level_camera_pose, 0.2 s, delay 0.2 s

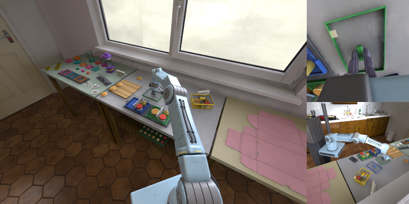R -4 637 816, -18 98 11, 55 1 84, 12. Base. Head -18 42. Camera 1462, 0 67 74, 100 0 0
R499659454482598511555501584012 B500500500 E500500

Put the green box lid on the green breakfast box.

R499656454482598511557501583000
